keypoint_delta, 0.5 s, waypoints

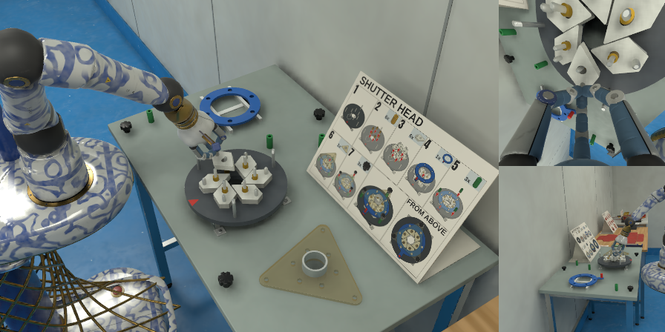R -129 882 997, 30 90 31, -94 34 -8, 0, tips 0 -7 145, 6 3 145, -6 4 145. Base. Camera 994, -3 69 73, 100 4 0

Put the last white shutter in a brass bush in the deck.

R503506498499501500500501500t500501501i499500501m500500501 B500500500
